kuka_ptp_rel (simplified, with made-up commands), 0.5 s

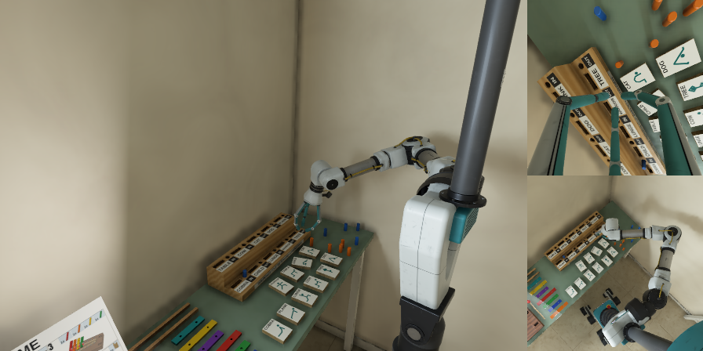R joints 93 60 -110 113 72 -63 -71, 603 -292 119, 25 4 -97, -62 78 -13, 27, tips 0 -20 200, 17 10 200, -18 10 200. Torso joints 392. Base. Camera -147 762 847, 64 -68 -35, -73 -68 0

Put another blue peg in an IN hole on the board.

PTP_REL {A1 -0.86, A2 9.54, A3 -0.18, A4 -6.00, A5 3.56, A6 4.56, A7 -16.20}
GRIP(27.2)
SET_torso({t1 1.6})
